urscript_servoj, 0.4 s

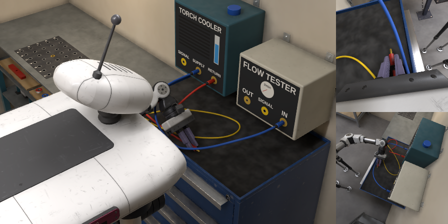R joints -92 72 75 94 59 98 78, 625 237 976, 7 -73 -68, -100 -9 -1, 14. Torso joints 664. Base. Camera -299 -837 2143, 49 65 -58, 79 -62 -2
servoj([-1.6106, 1.2645, 1.3171, 1.6367, 1.0381, 1.7145, 1.3546])
rq_move(222)
set_torso([0.664])
set_base([0.000, 0.000, 0.0000])

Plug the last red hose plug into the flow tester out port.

servoj([-1.5098, 1.3491, 1.2501, 1.5457, 0.9669, 1.7751, 1.3485])
rq_move(255)
set_base([0.000, 0.000, -0.0001])
